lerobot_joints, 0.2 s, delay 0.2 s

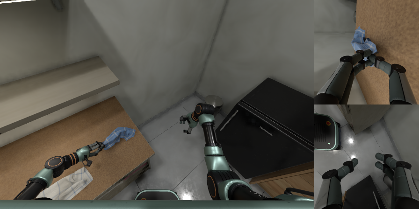R joints 14 0 88 16 -93 -7, 526 -176 892, 14 26 -95, 98 12 18, 40, tips 0 -29 145, 12 28 146, -12 28 146. L joints -28 41 90 113 -36 -93, 406 337 868, 63 -56 -53, -40 35 -85, 0, tips 0 15 143, 12 3 145, -12 9 141. Torso joints 836. Base. Head 0 50. Camera 130 2 1593, 64 0 -77, 0 -100 0
{"right_j1.pos": 13.9, "right_j2.pos": 0.2, "right_j3.pos": 87.8, "right_j4.pos": 15.7, "right_j5.pos": -93.0, "right_j6.pos": -6.6, "right_grip.pos": 32, "right_thumb_x.pos": 0.0, "right_thumb_y.pos": -28.9, "right_thumb_z.pos": 145.4, "right_index_x.pos": 11.5, "right_index_y.pos": 28.3, "right_index_z.pos": 146.5, "right_middle_x.pos": -11.5, "right_middle_y.pos": 28.1, "right_middle_z.pos": 146.4, "left_j1.pos": -27.5, "left_j2.pos": 41.3, "left_j3.pos": 90.5, "left_j4.pos": 113.1, "left_j5.pos": -35.9, "left_j6.pos": -93.0, "left_grip.pos": 0, "left_thumb_x.pos": 0.0, "left_thumb_y.pos": 14.9, "left_thumb_z.pos": 142.9, "left_index_x.pos": 11.5, "left_index_y.pos": 3.4, "left_index_z.pos": 145.2, "left_middle_x.pos": -11.5, "left_middle_y.pos": 8.8, "left_middle_z.pos": 141.4, "t1.pos": 836.0, "forward.pos": 0.0, "left.pos": 0.0, "turn_left.pos": 0.0, "pan.pos": 0.1, "tilt.pos": 49.9}

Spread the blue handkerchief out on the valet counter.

{"right_j1.pos": 13.9, "right_j2.pos": 0.2, "right_j3.pos": 87.8, "right_j4.pos": 15.7, "right_j5.pos": -93.0, "right_j6.pos": -6.6, "right_grip.pos": 32, "right_thumb_x.pos": 0.0, "right_thumb_y.pos": -29.7, "right_thumb_z.pos": 145.6, "right_index_x.pos": 11.5, "right_index_y.pos": 28.6, "right_index_z.pos": 146.8, "right_middle_x.pos": -11.5, "right_middle_y.pos": 28.2, "right_middle_z.pos": 146.2, "left_j1.pos": -27.7, "left_j2.pos": 41.4, "left_j3.pos": 90.9, "left_j4.pos": 112.9, "left_j5.pos": -35.7, "left_j6.pos": -92.7, "left_grip.pos": 0, "left_thumb_x.pos": 0.0, "left_thumb_y.pos": -3.0, "left_thumb_z.pos": 134.1, "left_index_x.pos": 11.5, "left_index_y.pos": 19.1, "left_index_z.pos": 135.7, "left_middle_x.pos": -11.5, "left_middle_y.pos": 16.6, "left_middle_z.pos": 136.4, "t1.pos": 836.0, "forward.pos": 0.0, "left.pos": 0.1, "turn_left.pos": 0.0, "pan.pos": 0.1, "tilt.pos": 49.9}
